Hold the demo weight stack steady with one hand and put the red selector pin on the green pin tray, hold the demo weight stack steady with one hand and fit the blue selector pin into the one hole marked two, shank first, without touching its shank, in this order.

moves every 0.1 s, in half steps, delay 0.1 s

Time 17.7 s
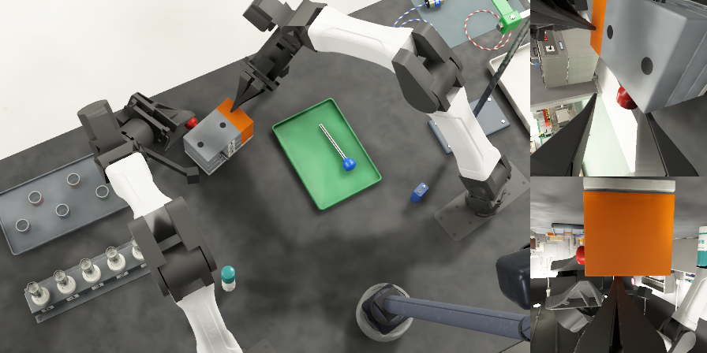C569 R496884428437536431577513437000 L477885424548548574461587470042

R506526505496500496500
R512534503497502492500
R520560504496502481500 L504512515500500500500
R529586507497504472500
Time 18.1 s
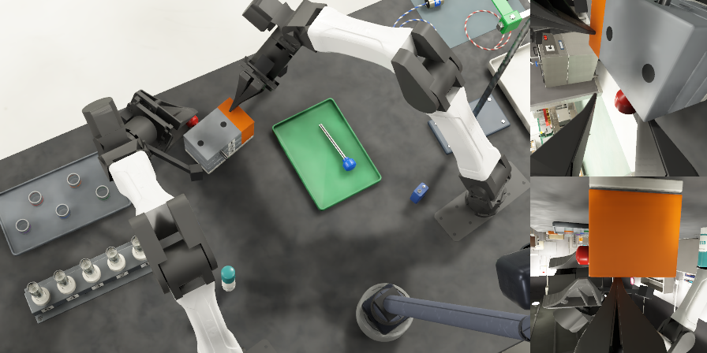C569 R496885428437536431577514437000 L478886426547548574461587470042

R537608508498506464500 L503510512
R547624509499508458500
R549626511501508454500
hold
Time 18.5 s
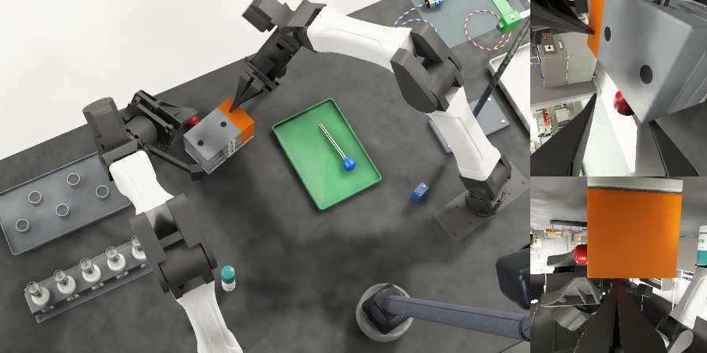C569 R496885428437535430577514438000 L478886426548548574461587469042

R549624509
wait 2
L509516505498506498500
L514526500496512496500
L516532502494514495500
L516532502
